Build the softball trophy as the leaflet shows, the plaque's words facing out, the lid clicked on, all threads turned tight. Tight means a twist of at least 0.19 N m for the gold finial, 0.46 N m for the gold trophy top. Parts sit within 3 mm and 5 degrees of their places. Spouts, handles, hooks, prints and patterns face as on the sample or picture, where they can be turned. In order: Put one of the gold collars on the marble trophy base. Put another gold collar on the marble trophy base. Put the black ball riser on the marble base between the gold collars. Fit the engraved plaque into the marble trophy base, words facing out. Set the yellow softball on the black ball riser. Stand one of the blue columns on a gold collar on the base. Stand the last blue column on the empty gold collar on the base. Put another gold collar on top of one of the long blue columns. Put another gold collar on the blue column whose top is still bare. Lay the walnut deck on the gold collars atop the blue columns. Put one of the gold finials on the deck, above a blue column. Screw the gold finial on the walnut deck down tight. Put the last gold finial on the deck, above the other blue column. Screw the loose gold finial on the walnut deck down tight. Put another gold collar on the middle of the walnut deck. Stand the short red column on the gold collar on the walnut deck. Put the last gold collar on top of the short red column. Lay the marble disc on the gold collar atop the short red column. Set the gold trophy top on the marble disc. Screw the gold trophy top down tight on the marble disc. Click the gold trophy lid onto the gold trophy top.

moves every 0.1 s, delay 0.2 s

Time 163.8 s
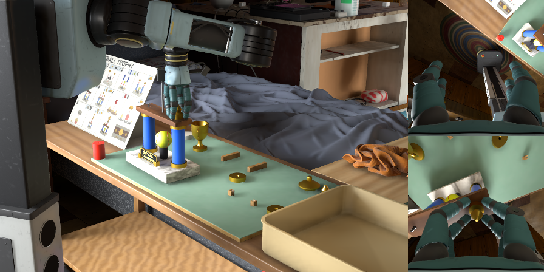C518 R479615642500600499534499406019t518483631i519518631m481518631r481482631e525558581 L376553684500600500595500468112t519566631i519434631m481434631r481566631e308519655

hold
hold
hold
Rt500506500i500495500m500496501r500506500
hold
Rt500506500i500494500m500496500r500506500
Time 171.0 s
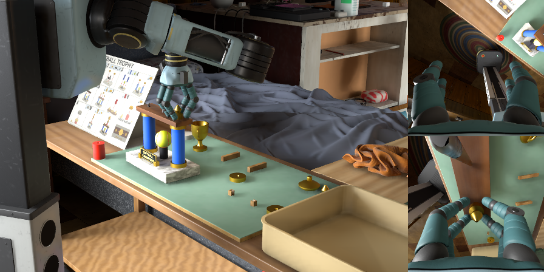C518 R479615642500600500582500558020t519482631i519518631m481518631r481482631e523565580 L376553684500600500595500468112t519566631i519434631m481434631r481566631e308519655

R499500499500426500500
R499499499500426500500
R499499499500426500500e502492503
R500499499500426500500
R500500499500426500500
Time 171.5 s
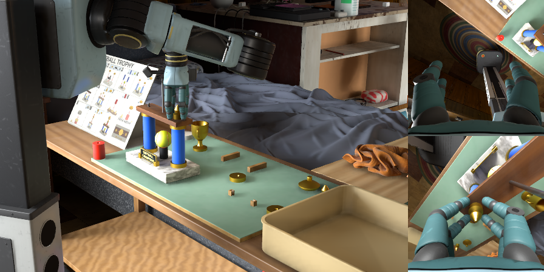C518 R479615642500600500499500600020t519482631i519518631m481518631r481482631e524564580 L376553684500600500595500468112t519566631i519434631m481434631r481566631e308519655

R500500499500426500500
R500500499500426500500
R500499499500426500500
R500499499500426500500
R500499499500426500500
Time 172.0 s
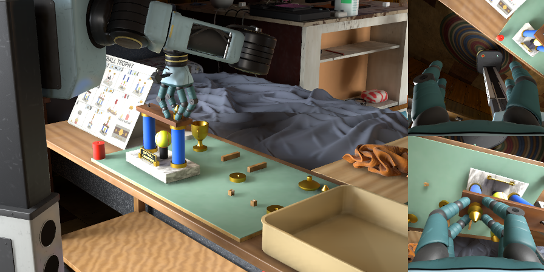C518 R479615642500600500417500556020t519482631i519518631m481518631r481482631e524561580 L376553684500600500595500468112t519566631i519434631m481434631r481566631e308519655

R500500499500426499500
R499500499500426499500
R499500499500426500500e501493503
R499499499500426500500
R500499499500426500500
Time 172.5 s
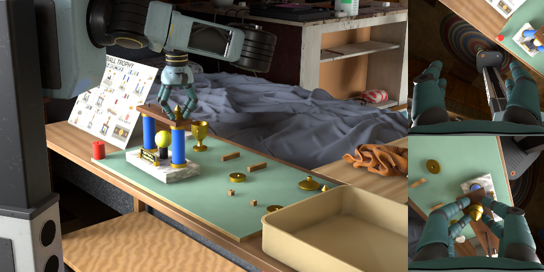C518 R479615642500600500407500463020t519482631i519518631m481518631r481482631e525560581 L376553684500600500595500468112t519566631i519434631m481434631r481566631e308519655

R500499499500426500500
R500499499500426500500
R500500499500426500500
R500500499500427500500
R500500499500443500500
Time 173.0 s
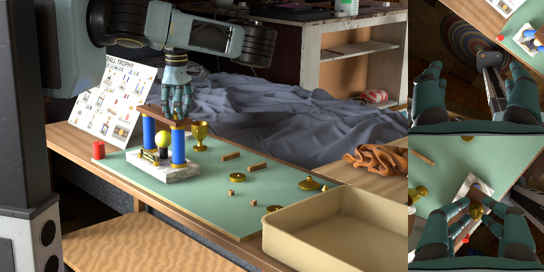C518 R479614642500600500477500403020t519482631i519518631m481518631r481482631e525558581 L376553684500600500595500468112t519566631i519434631m481434631r481566631e308519655

R500499499501464500500
hold
hold
R499499499500498500500
hold
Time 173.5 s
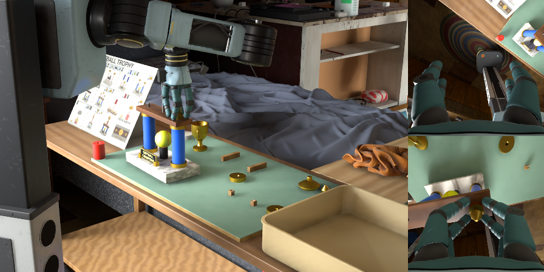C518 R479615642500600500544500410020t519482631i519518631m481518631r481482631e525557581 L376553684500600500595500468112t519566631i519434631m481434631r481566631e308519655

R499500499
hold
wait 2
R500500499
hold
hold
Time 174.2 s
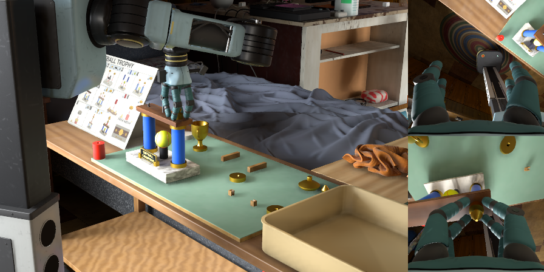C518 R479615642500600500545500411020t519482631i519518631m481518631r481482631e525557581 L376553684500600500595500468112t519566631i519434631m481434631r481566631e308519655

Rt500505500i500495500m500496500r500505500
hold
Rt500505500i500495500m500496500
Rt500505500i500494500m500496500r500505500
Rt500505500i500495500m500496500r500505500
Rt500505500i500495500m500496500r500505500
Rt500505500i500499500m500496500r500505500
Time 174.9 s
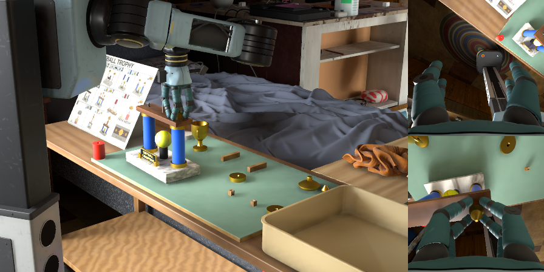C518 R479615642500600500545500411008t519488631i519513631m481514631r481487631e525558581 L376553684500600500595500468112t519566631i519434631m481434631r481566631e308519655

Rt500500499m500496500r500505500
Rt500499499m500496500r500504500
Rm500495500
Rt500504499i500492497m500495498r500506498
Rt500517492i500474486m500477486r500524485
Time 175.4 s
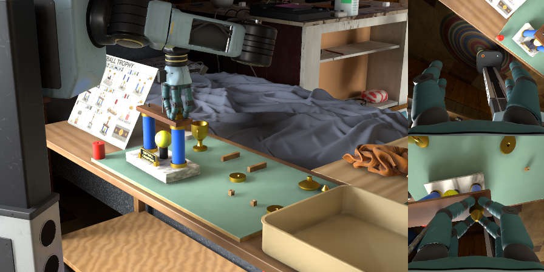C518 R479615642500600500545500411005t519490631i519511632m481508631r481494631e525558581 L376553684500600500595500468112t519566631i519434631m481434631r481566631e308519655

Rt500528483i500461470m500463470r500537469
Rt500528481i500460467m500462467r500539465
R499499498500508500500
R499499499500528500500t500522486i500466474m500465473r500535472
R499499499500548500500i500465473m500465472r500536471
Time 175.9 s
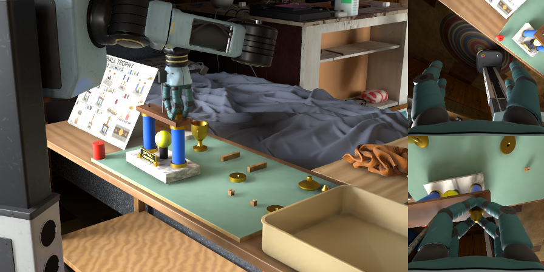C518 R480615642500600500545500411000t519496629i519505630m481506630r481496630e525558581 L376553684500600500595500468112t519566631i519434631m481434631r481566631e308519655

R499499499500563500500t499525483i500462468m500462467r500538466
R499499499500570500500t499526481i500460464m500460464r500540462e500501500
R499499499500573500500
R499499499500574500500
R499499499500574499500
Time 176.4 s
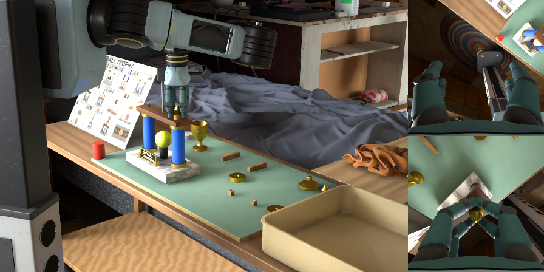C518 R480615642500600500482500402000t519496629i519505630m481505630r481496630e525559581 L376553684500600500595500468112t519566631i519434631m481434631r481566631e308519655

R499499499500574499500
R498499499500574500500
R498499499500574500500
R499499499500574500500
R499499499500574500500
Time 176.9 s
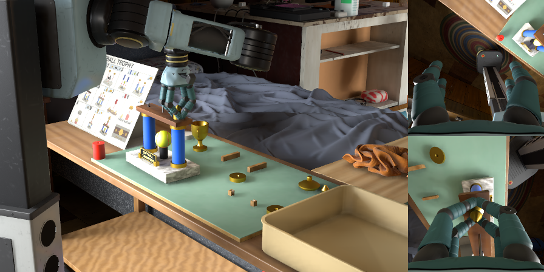C518 R480615642500600500409500459000t519496629i519505630m481505630r481496630e525560581 L376553684500600500595500468112t519566631i519434631m481434631r481566631e308519655

R499498499500574500500e499502501
R499498499500574500500
R499498499500574500500
R499499499500574500500
R498499499500575500500
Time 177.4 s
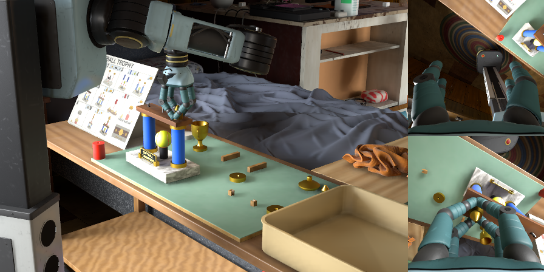C518 R480615642500600500414500552000t519496629i519505630m481505630r481496630e524561580 L376553684500600500595500468112t519566631i519434631m481434631r481566631e308519655

R498499499500575500500
R498498499500574500500
R499498499500574500500e499503500
R499498499500574500500
R499498499500574500500
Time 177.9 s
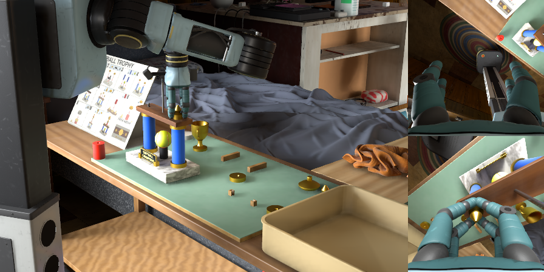C518 R480615642500600500494500600000t519496629i519505630m481505630r481496630e524563580 L376553684500600500595500468112t519566631i519434631m481434631r481566631e308519655

R499498499500574500500
R499499499500574500500
R499498499500574499500
R499498499500574499500
R499498499500574499500
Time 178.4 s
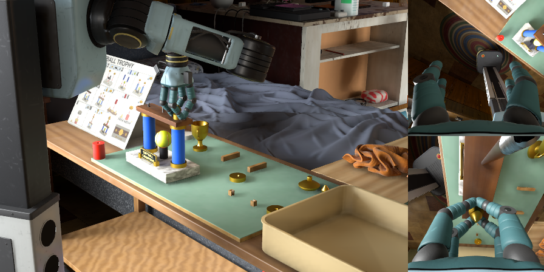C518 R480615642500600500579501562000t519496629i519505630m481506630r481496630e523565580 L376553684500600500595500468112t519566631i519434631m481434631r481566631e308519655

R499499499501574500500e498505500
R499499499501575500500
R499499499501567500500t500526482i500462466m500461465r500539464
R499498499500547500500t500523485i500465472m500464471r500536470
Ri500465471r500536469
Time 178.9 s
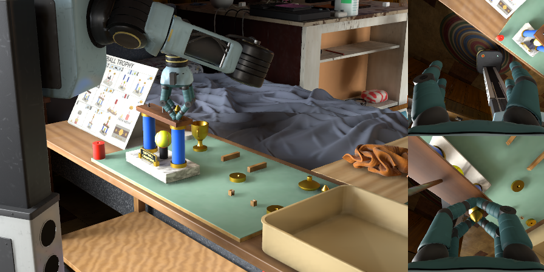C518 R479615642500600500595500470000t519496629i519505630m481506630r481497630e522568579 L376553684500600500595500468112t519566631i519434631m481434631r481566631e308519655

Rt500525483i500463468m500462467r500538466
Rt500527481i500461465m500460464r500540463
hold
hold
Rt499524483i500463468m500462467r500538466 Lt500490500i500510500m500510500r500490500
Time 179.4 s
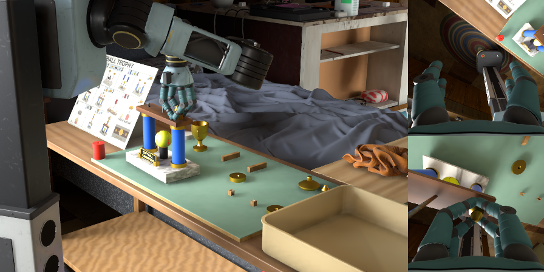C518 R479615642500600500582500442000t519496629i519505630m481506630r481497630e522569579 L376553684500600500595500468112t519566631i519434631m481434631r481566631e308519655

Rt499511492i500478484m500477483r500522483 Lt500488500i500512500m500512500r500488500
Rt500489501i500505499m500505498r500494498 Lt500489500i500511500m500511500r500489500
Rt500479502i500520501m500519501r500478501 Lt500489500i500511500m500511500r500489500
Ri500521502m500519502r500478502 Lt500489500i500511500m500511500r500489500
Rt500487502i500521502m500517502r500481502 Lt500489500i500511500m500511500r500489500
Ri500509501m500508501r500491501 Lt500489500i500511500m500511500r500489500
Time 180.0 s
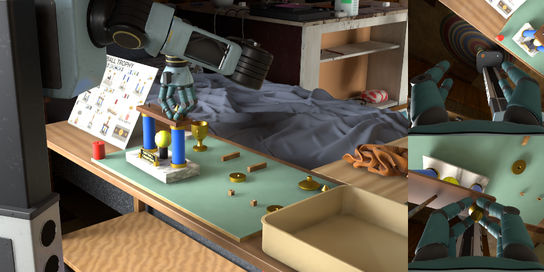C518 R479615642500600500582500442015t519482630i519513630m481514630r481487630e522569579 L376553684500600500595500468086t519550631i519448631m481448631r481552631e308519655

Rm500503500r500497500 Lt500489500i500511500m500511500r500489500
Lt500489500i500511500m500511500r500489500
R500500499i500499500 Lt500488500i500511500m500511500r500489500
Lt500488500i500512500m500512500r500488500
Lt500487500i500512500m500512500r500488500
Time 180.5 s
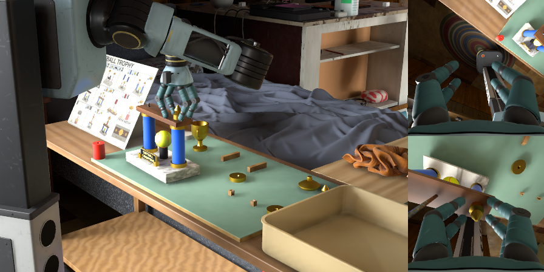C518 R479615642500600500582500442036t519474631i519527631m481526631r481474631e522569579 L376553684500600500595500468053t519533631i519464632m481464632r481536632e308519655

Lt500487499i500513499m500513499r500487499
Lt500487499i500513499m500513499r500487499
Lt500494500i500513500m500513500r500487500
Lt500495500i500505500m500505500r500495500
Lt500498500i500505500m500505500r500495500
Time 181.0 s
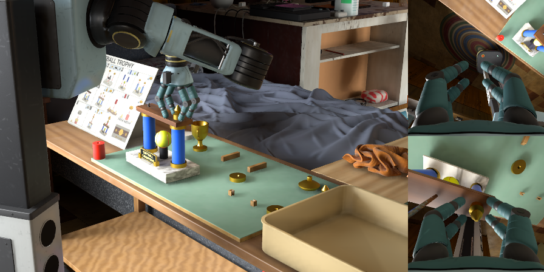C518 R479615642500600500582500442036t519474631i519526631m481526631r481474631e522569579 L376553684500600500595500468016t519514631i519481631m481481631r481519631e308519655

Lt500494498i500508497m500508497r500492497
R500499499500492500500 Lt500499500i500503500m500503500r500497500
R500500499500471500500 Lt500495498i500508497m500508497r500492497
R500500499500450500500 Lt500502501i500499501m500499501r500501501
R500500499500434500500
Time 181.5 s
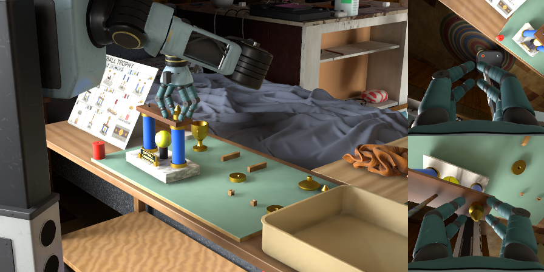C518 R479615642500600500584500445036t519474631i519526631m481526631r481474631e522569579 L376553684500600500595500468003t519509630i519490630m481490630r481510630e308519655

R500499499500427500500 L501502497501501499500
R499499498500424500500e503491502 L504507494502503498500
R499499499500423500500 L509515489504506496500
R499499499500422500500 L515525482506511493500
R500500499500422500500 L521534477507515490500
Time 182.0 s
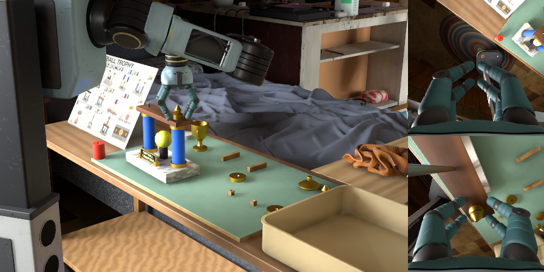C518 R479615642500600500596500527036t519474631i519526631m481526631r481474631e523567580 L376554683501600501594500466005t519511631i519490631m481490631r481510631e308519654

R500500499500422500500 L525540474508518488500
R500500499500423500500 L528545474508519486500
R500499499500423501500 L530547475508519485500
R500499499500423501500 L531549476508519484500
R500499499500422500500e502492502 L532549477507520483500
